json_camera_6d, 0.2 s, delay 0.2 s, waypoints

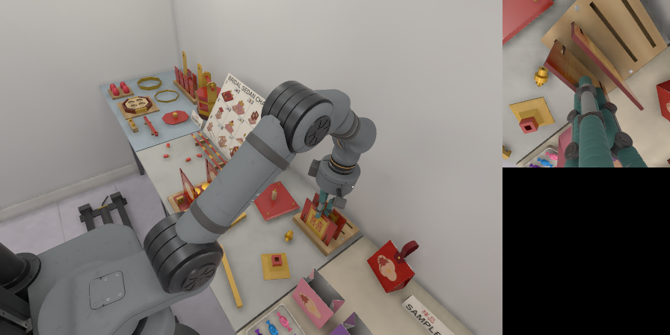R 215 138 778, -5 72 70, 82 -36 44, 10. Base. Camera 1505, 5 -72 -70
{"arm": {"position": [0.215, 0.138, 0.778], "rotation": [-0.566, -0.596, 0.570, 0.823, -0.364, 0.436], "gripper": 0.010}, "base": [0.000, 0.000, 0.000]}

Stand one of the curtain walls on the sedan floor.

{"arm": {"position": [0.216, 0.116, 0.758], "rotation": [-0.556, -0.600, 0.575, 0.829, -0.359, 0.428], "gripper": 0.006}, "base": [0.000, 0.000, -0.001]}
